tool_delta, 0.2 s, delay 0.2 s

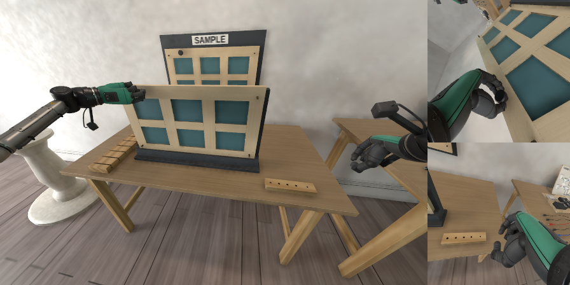R 385 289 303, -24 95 21, 62 -2 79, 8, tips 18 30 106, 18 63 108, 7 43 74, -10 40 66, -21 39 60. L -322 150 611, 19 2 98, -98 -7 19, 23, tips 14 -28 124, 25 -66 125, 5 -65 125, -10 -41 58, -21 -41 52. Base. Head 10 24. Camera 1272, -2 56 83, 100 3 0

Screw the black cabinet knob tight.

R500501500500500500501t500500500i500500500m500500500r500500500l500500500 L503499501497502600485t505467486i497517494m500515494r500499498l500499498 B500500500 E499500
